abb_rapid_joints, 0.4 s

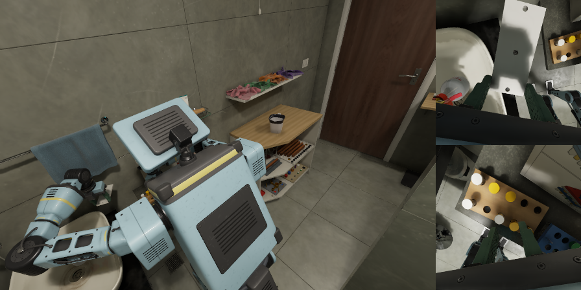R joints 111 1 -86 80 77 -87 33, 511 82 65, 9 7 -99, 70 -71 1, 36. L joints 122 66 -82 107 92 -91 16, 506 355 174, 15 -6 -99, -42 -91 0, 57. Torso joints 379. Base. Camera -403 232 864, 67 -49 -56, -65 -75 -12
T_ROB_R: MoveAbsJ [110.7,1.0,-85.9,79.5,77.0,-87.1,33.5], vmax, fine, tool0;
T_ROB_R: g_MoveTo 35.6;
T_ROB_L: MoveAbsJ [122.4,66.4,-82.1,107.2,91.8,-91.3,15.9], vmax, fine, tool0;
T_ROB_L: g_MoveTo 57.3;
Set_torso [379.1];
Set_base [0.0,0.0,0.0];

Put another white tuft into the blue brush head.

T_ROB_R: MoveAbsJ [110.6,-2.2,-85.8,76.1,77.5,-86.9,28.3], vmax, fine, tool0;
T_ROB_L: MoveAbsJ [122.4,66.5,-82.1,107.3,91.9,-91.2,15.9], vmax, fine, tool0;
T_ROB_L: g_MoveTo 47.3;
